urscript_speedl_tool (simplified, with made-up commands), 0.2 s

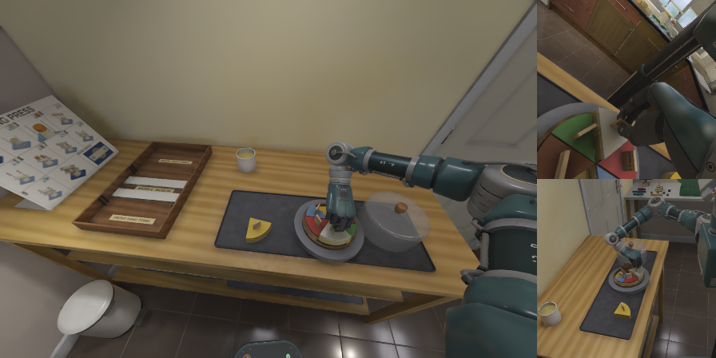R 220 507 296, -1 99 -11, -7 -11 -99, 1, tips 14 39 124, 23 55 125, 6 55 125, -11 43 56, -22 42 51. Base. Camera 1596, 0 71 70, 100 0 0

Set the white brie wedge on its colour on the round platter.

speedl(in_tool([0.003, -0.018, 0.021, 0.00, 0.00, 0.00]), a=5)
rq_move(255)
set_thumb([0.000, 0.000, 0.000])
set_index([0.000, 0.000, 0.000])
set_middle([0.000, 0.000, 0.000])
set_ring([0.000, 0.000, 0.000])
set_little([0.000, 0.000, 0.000])
set_base([0.000, 0.000, 0.00])
